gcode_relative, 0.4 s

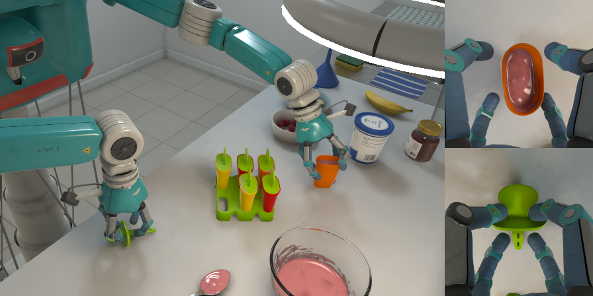R 493 -70 30, 0 0 -100, -24 97 0, 32, tips 0 -24 122, 22 0 122, 0 22 122, -22 0 122. L 737 319 66, 53 3 -85, 84 -17 52, 67, tips 0 40 123, 40 0 123, 0 -40 123, -40 0 123. Camera 889 -396 602, -42 68 -60, 82 56 7

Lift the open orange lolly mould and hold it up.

T1 G91 G1 X0.0 Y0.0 Z0.0 A0.0 B0.0 C0.0 S35.9
T1 M100 (thumb) 0.0 -0.9 1.3
T1 M100 (index) 3.9 0.0 1.7
T1 M100 (middle) 0.0 3.9 1.7
T1 M100 (ring) -3.9 0.0 1.7
T2 G91 G1 X0.0 Y0.0 Z0.0 A0.0 B0.0 C0.0 S44.3
T2 M100 (thumb) 0.0 -12.2 0.0
T2 M100 (index) -12.6 0.0 0.0
T2 M100 (middle) 0.0 12.6 0.0
T2 M100 (ring) 12.6 0.0 0.0
